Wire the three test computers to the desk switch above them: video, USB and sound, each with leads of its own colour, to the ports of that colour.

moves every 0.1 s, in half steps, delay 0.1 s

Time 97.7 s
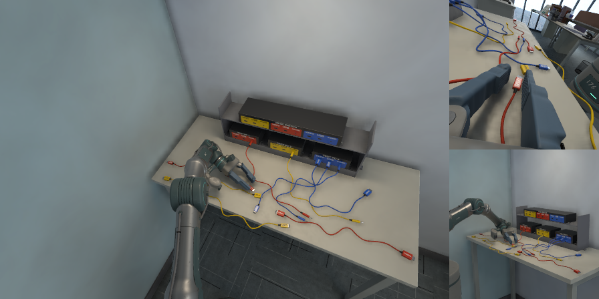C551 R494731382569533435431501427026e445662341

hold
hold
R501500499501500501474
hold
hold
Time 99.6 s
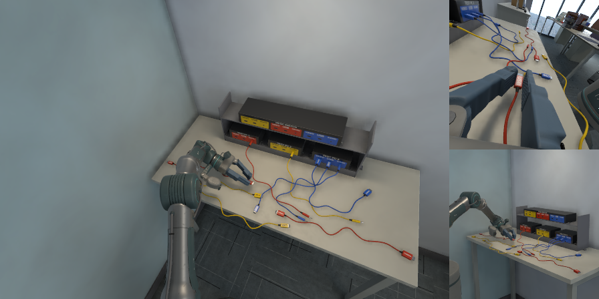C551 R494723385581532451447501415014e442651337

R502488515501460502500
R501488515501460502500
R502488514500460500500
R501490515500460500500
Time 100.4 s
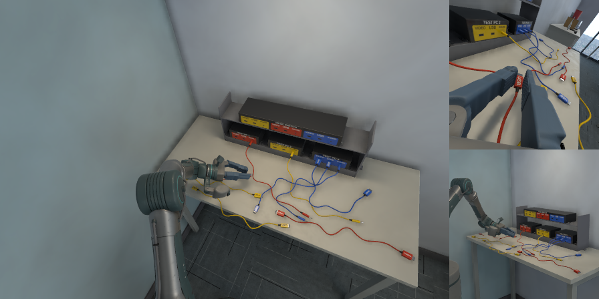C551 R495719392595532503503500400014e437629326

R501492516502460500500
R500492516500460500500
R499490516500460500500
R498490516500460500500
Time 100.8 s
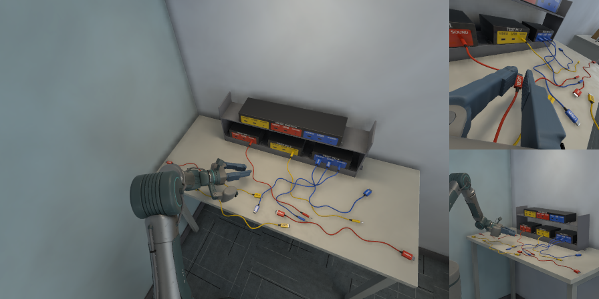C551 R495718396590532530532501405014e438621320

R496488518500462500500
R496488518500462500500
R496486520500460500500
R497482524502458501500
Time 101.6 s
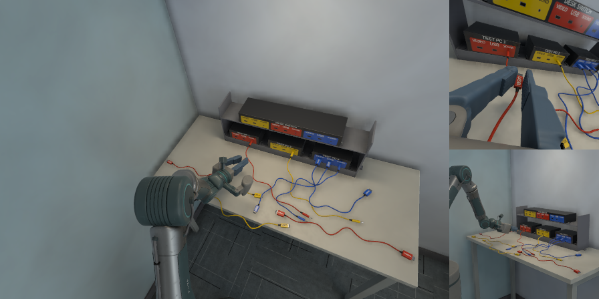C551 R492712411560532573577500437014e447612310

R492506609500466500500
R493526591500470500500
R494534567503476501500
R495530541503484501500
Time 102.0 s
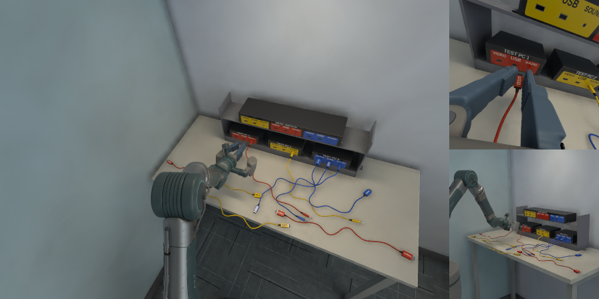C551 R491715431543533584589500455014e453618316

R496520524500490500500
R498506510
hold
hold
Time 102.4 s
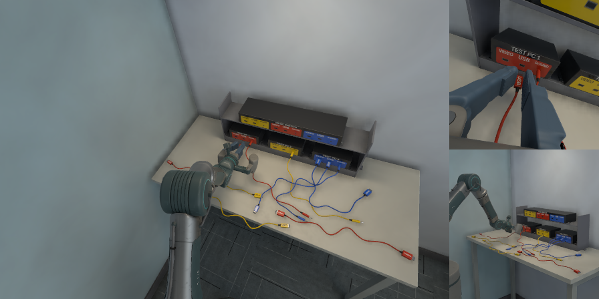C551 R490719436537533587592500461014e455623320

hold
R502498499
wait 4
R502494505502502499500
R506494515503506501500
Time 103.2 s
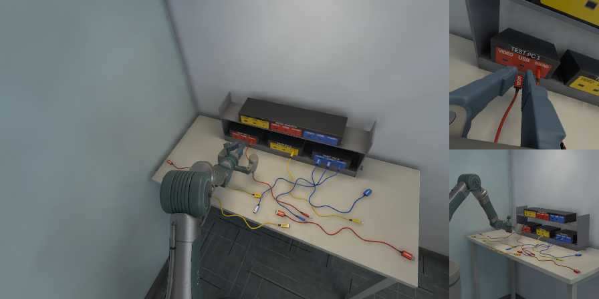C551 R490719436537532587592500460014e455623320

R508494523501510502500
R510496524500510500500
R509496522500508500500
R508496516
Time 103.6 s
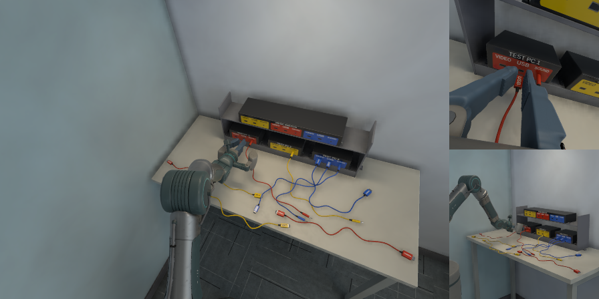C551 R492718441542532585589501455014e454626322

R507496512
R507496508
R507494508
hold
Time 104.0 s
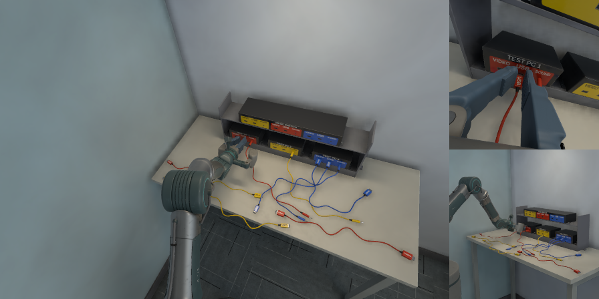C551 R493718443543533584589501454014e454628323

hold
R508494511
R509494516
hold
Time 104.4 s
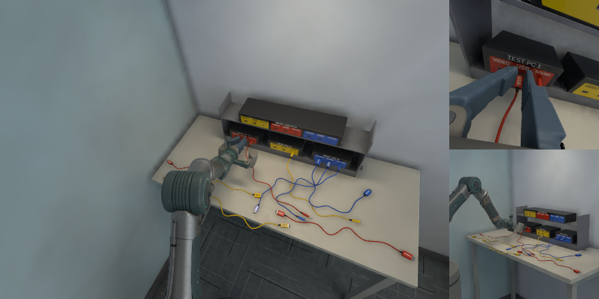C551 R493718443543533584589501454014e454628323

hold
R510496515510502510500
R512498514516502521500
R512496514514502517500
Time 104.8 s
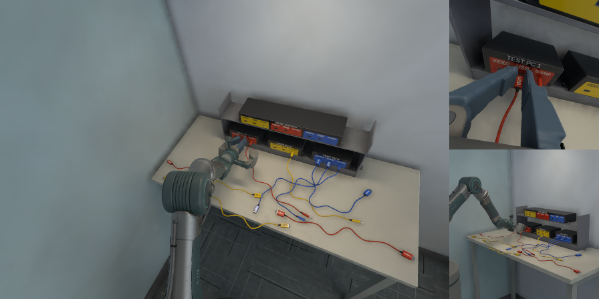C551 R493718443541533585589507455014e455628323

R511494515505502503500
R509494517497502489500
R509492517493502476500
R507492517489502470500
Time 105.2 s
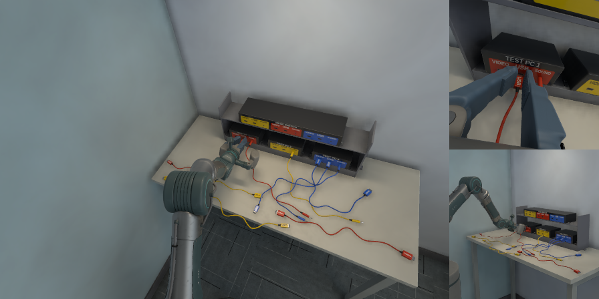C551 R493718443541534585589507455014e455628323

R507494517490500471500
R507496516494500481500
R508496514500502494500
R511498514510502508500
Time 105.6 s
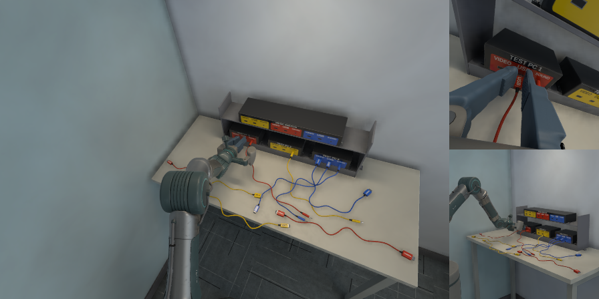C551 R493718443546534582589489455014e453628324

R512498512514502520500
R512498513513502515500
R510496513507502506500
hold
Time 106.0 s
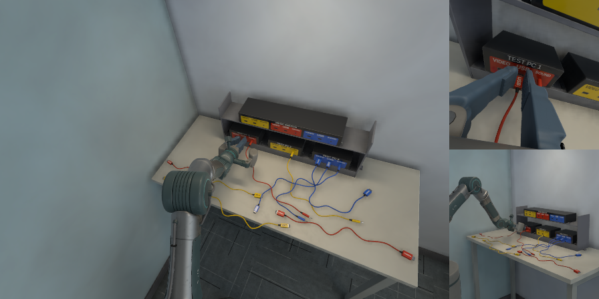C551 R493718443543533584589500455014e454628324

hold
R515494519
R521492525505502497500
R523492531
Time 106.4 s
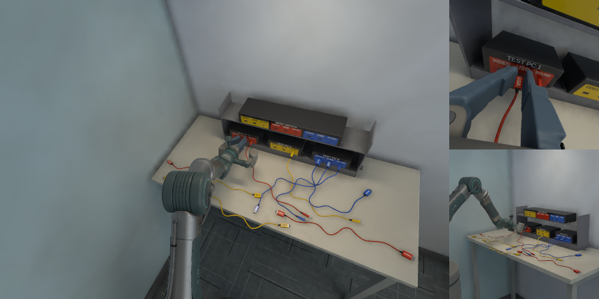C551 R493718444542533584589501455015e455628324

R520498525
R502498499498500501500
hold
hold
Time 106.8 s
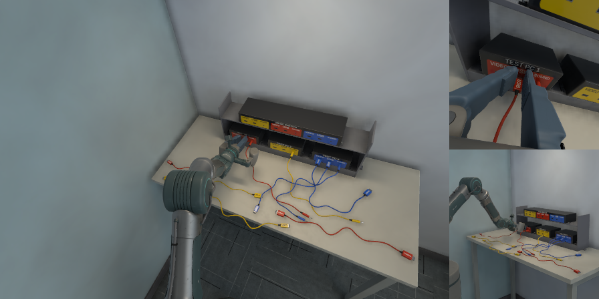C551 R494717445543533584589500454014e455628324

hold
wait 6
R497496490
R492496481
R488496470
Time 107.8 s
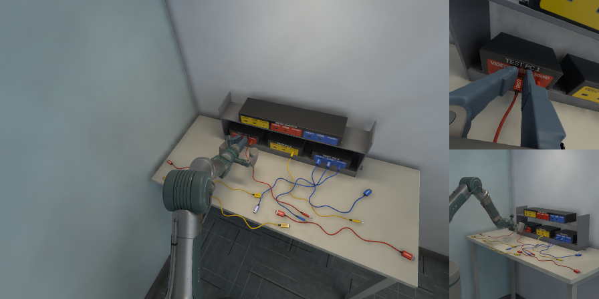C551 R494718444543533584589500454014e454628324

R486496466
R487498473
R490498482
R495498491
